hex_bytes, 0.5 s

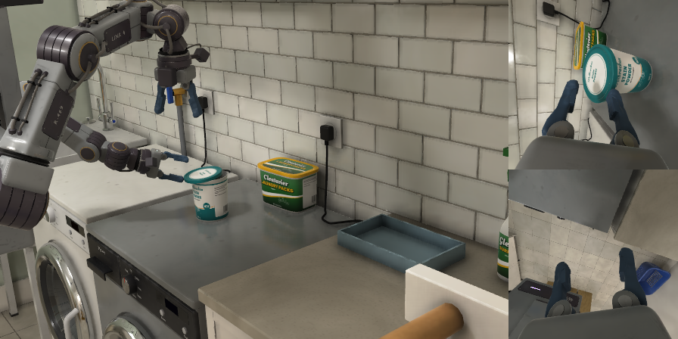R -174 274 1294, -3 99 10, 93 7 -35, 72. L -236 526 1688, 92 33 23, -32 94 -8, 42. Base. Camera 678, -2 30 95, 100 6 0

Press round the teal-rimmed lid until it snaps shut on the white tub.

8008008008008008000008057E48568008008006AA800800800
